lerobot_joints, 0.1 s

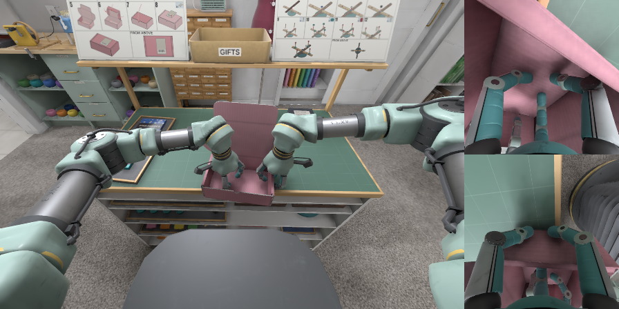R joints 95 34 -110 110 -119 82 90, 472 -144 30, 7 3 -100, -79 61 -3, 29, tips 0 -24 146, 19 9 145, -19 11 145. L joints 76 19 -86 99 -136 99 102, 486 10 16, 8 -14 -99, 60 80 -6, 36, tips 0 23 143, 21 -12 143, -26 -15 146. Torso joints 253. Base. Head 0 46. Camera 103 0 545, 69 0 -72, 0 -100 0
{"right_j1.pos": 95.4, "right_j2.pos": 34.3, "right_j3.pos": -110.4, "right_j4.pos": 109.9, "right_j5.pos": -118.9, "right_j6.pos": 82.1, "right_j7.pos": 90.3, "right_grip.pos": 20, "right_thumb_x.pos": 0.0, "right_thumb_y.pos": -23.8, "right_thumb_z.pos": 145.6, "right_index_x.pos": 19.2, "right_index_y.pos": 9.4, "right_index_z.pos": 145.1, "right_middle_x.pos": -19.4, "right_middle_y.pos": 11.3, "right_middle_z.pos": 145.4, "left_j1.pos": 76.2, "left_j2.pos": 19.4, "left_j3.pos": -86.1, "left_j4.pos": 99.0, "left_j5.pos": -136.4, "left_j6.pos": 99.4, "left_j7.pos": 102.0, "left_grip.pos": 25, "left_thumb_x.pos": 0.0, "left_thumb_y.pos": 23.3, "left_thumb_z.pos": 142.6, "left_index_x.pos": 21.3, "left_index_y.pos": -12.3, "left_index_z.pos": 142.5, "left_middle_x.pos": -26.3, "left_middle_y.pos": -15.3, "left_middle_z.pos": 146.2, "t1.pos": 253.4, "forward.pos": 0.0, "left.pos": 0.0, "turn_left.pos": 0.0, "pan.pos": 0.0, "tilt.pos": 46.0}

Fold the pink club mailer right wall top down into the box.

{"right_j1.pos": 94.9, "right_j2.pos": 35.6, "right_j3.pos": -109.4, "right_j4.pos": 110.0, "right_j5.pos": -117.8, "right_j6.pos": 80.8, "right_j7.pos": 88.9, "right_grip.pos": 30, "right_thumb_x.pos": 0.0, "right_thumb_y.pos": -28.8, "right_thumb_z.pos": 146.6, "right_index_x.pos": 25.7, "right_index_y.pos": 15.2, "right_index_z.pos": 146.7, "right_middle_x.pos": -25.4, "right_middle_y.pos": 14.3, "right_middle_z.pos": 146.4, "left_j1.pos": 74.5, "left_j2.pos": 19.7, "left_j3.pos": -86.2, "left_j4.pos": 98.4, "left_j5.pos": -136.8, "left_j6.pos": 98.0, "left_j7.pos": 101.9, "left_grip.pos": 32, "left_thumb_x.pos": 0.0, "left_thumb_y.pos": 29.9, "left_thumb_z.pos": 146.3, "left_index_x.pos": 26.6, "left_index_y.pos": -15.1, "left_index_z.pos": 146.0, "left_middle_x.pos": -26.3, "left_middle_y.pos": -15.5, "left_middle_z.pos": 146.1, "t1.pos": 252.9, "forward.pos": 0.0, "left.pos": 0.0, "turn_left.pos": 0.0, "pan.pos": 0.1, "tilt.pos": 46.0}
